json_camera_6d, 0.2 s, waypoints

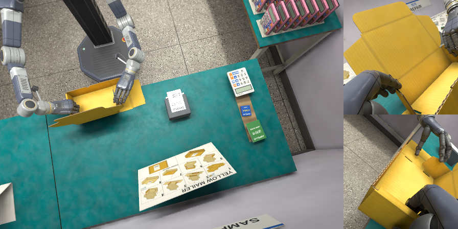R -545 -36 1161, 1 20 98, 95 -30 5, 3, tips 16 38 122, 18 55 125, 4 56 124, -12 56 120, -28 74 109. L -285 -104 1154, -31 68 66, 22 -62 75, 87, tips 12 3 124, 21 -100 126, 4 -100 125, -12 -100 122, -28 -100 105. Base. Camera 1937, 0 -19 -98
{"right": {"position": [-0.545, -0.036, 1.161], "rotation": [-0.305, -0.932, 0.195, 0.952, -0.302, 0.049], "gripper": 0.003, "thumb": [0.016, 0.038, 0.122], "index": [0.018, 0.055, 0.125], "middle": [0.004, 0.056, 0.124], "ring": [-0.012, 0.056, 0.120], "little": [-0.028, 0.074, 0.109]}, "left": {"position": [-0.285, -0.104, 1.154], "rotation": [-0.926, -0.376, -0.043, 0.218, -0.624, 0.750], "gripper": 0.087, "thumb": [0.012, 0.003, 0.124], "index": [0.021, -0.100, 0.126], "middle": [0.004, -0.100, 0.125], "ring": [-0.012, -0.100, 0.122], "little": [-0.028, -0.100, 0.105]}, "base": [0.000, 0.000, 0.000]}

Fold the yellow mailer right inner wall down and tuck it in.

{"right": {"position": [-0.546, -0.032, 1.171], "rotation": [-0.300, -0.936, 0.185, 0.954, -0.295, 0.053], "gripper": 0.000, "thumb": [0.017, 0.053, 0.116], "index": [0.019, 0.045, 0.121], "middle": [0.004, 0.052, 0.122], "ring": [-0.012, 0.055, 0.119], "little": [-0.028, 0.074, 0.109]}, "left": {"position": [-0.290, -0.100, 1.168], "rotation": [-0.920, -0.387, -0.058, 0.215, -0.624, 0.751], "gripper": 0.096, "thumb": [0.016, 0.018, 0.119], "index": [0.020, -0.097, 0.126], "middle": [0.006, -0.099, 0.125], "ring": [-0.012, -0.101, 0.122], "little": [-0.028, -0.099, 0.105]}, "base": [0.000, 0.000, 0.000]}
